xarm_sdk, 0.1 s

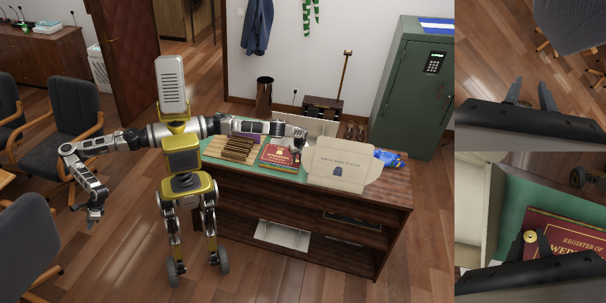R 24 -691 878, 0 0 -100, 9 100 0, 25. L -210 485 970, 5 46 -89, 99 8 9, 33. Base. Camera -1320 79 2170, 75 -19 -63, -26 -97 -2
right.set_servo_cartesian([24.5, -691.0, 877.8, -179.9, 0.1, 174.7])
right.set_gripper_position(197)
left.set_servo_cartesian([-209.7, 484.9, 970.3, 174.0, -27.1, 97.3])
left.set_gripper_position(259)
base.move(0.0, 0.0, 0.0)

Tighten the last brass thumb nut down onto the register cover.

right.set_servo_cartesian([24.4, -690.9, 878.1, -179.9, 0.1, 146.2])
right.set_gripper_position(0)
left.set_servo_cartesian([-209.7, 484.8, 970.6, 174.0, -27.1, 97.2])
base.move(-0.1, 0.0, 0.0)
